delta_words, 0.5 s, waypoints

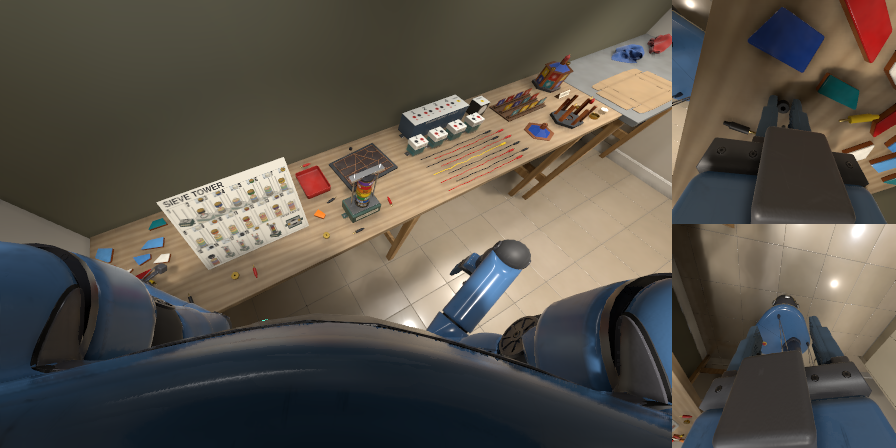R 429 741 200, 0 100 0, 73 0 -68, 69. L -600 825 145, -1 100 0, -78 0 62, 20. Base. Camera 840, 0 87 48, 100 0 0

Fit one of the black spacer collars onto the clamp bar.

R right 0 tipaway 0 L right 1 up 11 tipaway 0 close 20 B500501500
